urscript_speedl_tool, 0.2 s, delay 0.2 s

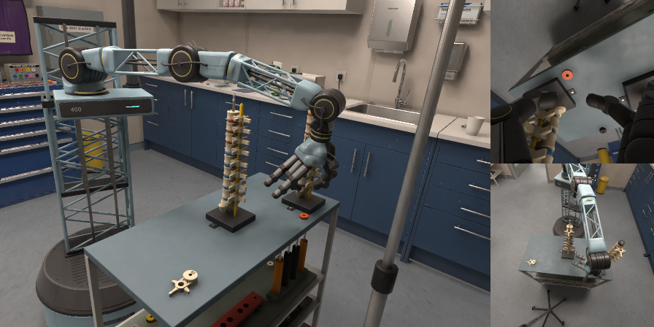R 223 442 942, -6 99 13, -95 -1 -32, 43, tips 0 -34 158, 30 123 159, 0 32 160, -30 125 157. Camera 557, 2 36 93, 100 -6 0

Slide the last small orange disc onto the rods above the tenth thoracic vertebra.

speedl(in_tool([-0.006, -0.009, 0.096, 0.01, -0.02, 0.20]), a=5)
rq_move(182)
set_thumb([0.000, 0.000, 0.000])
set_index([0.000, 0.000, 0.000])
set_middle([0.000, 0.000, 0.000])
set_ring([0.000, 0.000, 0.000])
